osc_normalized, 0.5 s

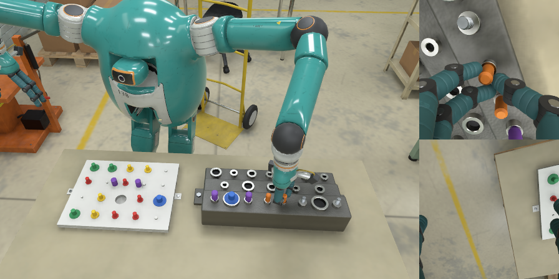R 340 -285 276, 0 0 -100, 0 100 0, 126, tips 0 -75 146, 12 74 147, -12 74 147. L 404 532 117, -8 10 -99, 96 -26 -10, 1, tips 0 11 145, 12 -15 147, -12 0 143. Base. Camera 960 457 830, -71 -17 -69, -23 97 0

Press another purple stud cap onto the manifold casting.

[0.000, 0.000, 0.000, 0.000, 0.000, 0.000, -1.00, 0.000, 0.000, 0.000, 0.000, 0.000, 0.000, 0.000, 0.000, 0.000, -0.002, -0.275, 0.205, -0.014, -0.007, 0.000, 0.67, 0.000, 0.047, 0.006, 0.000, -0.029, -0.003, 0.000, -0.104, 0.018, 0.000, 0.000, 0.000]
